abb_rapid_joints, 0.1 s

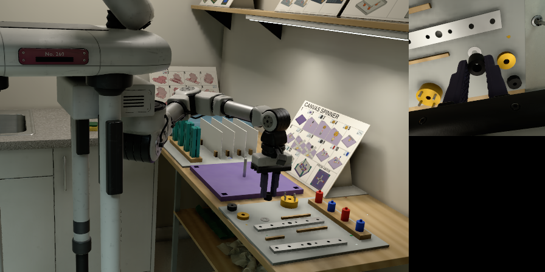R joints -50 97 83 126 80 91 18, 613 -94 108, 0 0 -100, -100 9 0, 22. Torso joints 687. Base. Camera -192 -1187 644, 45 85 -27, 89 -45 6
MoveAbsJ [-49.6,97.3,83.1,126.1,80.2,91.1,18.2], vmax, fine, tool0;
g_MoveTo 22.0;
Set_torso [687.1];
Set_base [0.0,0.0,0.0];

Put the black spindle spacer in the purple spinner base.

MoveAbsJ [-55.9,97.0,82.0,124.1,80.0,92.8,26.3], vmax, fine, tool0;
g_MoveTo 0.0;
Set_base [0.1,0.2,0.0];
